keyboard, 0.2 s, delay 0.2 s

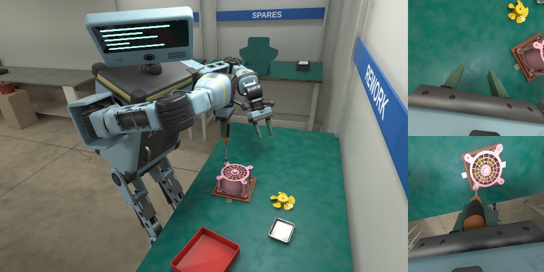R 54 519 955, -4 100 0, -37 -1 -93, 30. L 252 625 1105, 22 87 -43, -89 0 -46, 55. Base. Camera 751, -3 49 87, 100 6 0

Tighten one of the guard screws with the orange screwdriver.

R> a1 s1 q25 x30
